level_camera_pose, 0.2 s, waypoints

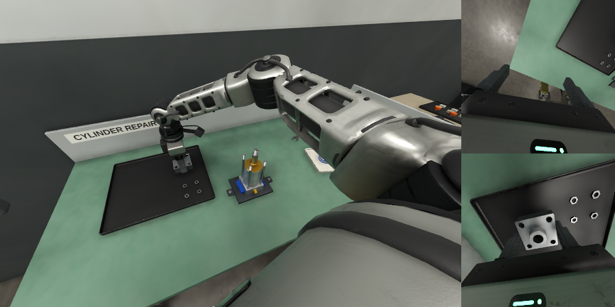R -181 429 384, 0 100 0, 35 0 -94, 64. L -408 224 77, 0 100 0, 84 0 54, 110. Base. Head -33 45. Camera 477, 0 71 71, 100 0 0
R455607346500600500535500406064 L398556269500600500584500554110 B500500500 E500500

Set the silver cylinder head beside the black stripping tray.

R454613346500600500535500406054 E501500
